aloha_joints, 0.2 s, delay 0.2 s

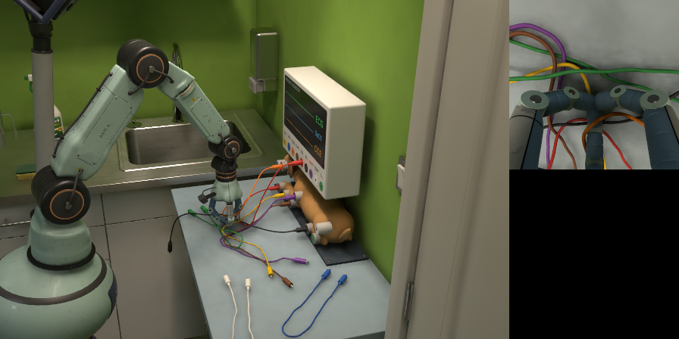R joints -17 26 114 -4 33 -70, 415 131 22, 0 0 -100, 0 100 0, 0, tips 0 -7 133, 7 4 134, -5 4 134. Torso joints 282. Camera 130 -1302 887, 23 88 -43, 97 -25 -1
[-0.296, 0.450, 1.984, -0.074, 0.583, -1.215, 0.00, 0.000, -0.007, 0.133, 0.007, 0.004, 0.134, -0.005, 0.004, 0.134, 0.282]

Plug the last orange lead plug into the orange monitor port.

[-0.286, 0.445, 2.006, -0.075, 0.567, -1.223, 0.00, 0.000, 0.001, 0.128, -0.003, -0.002, 0.126, 0.005, -0.002, 0.126, 0.282]
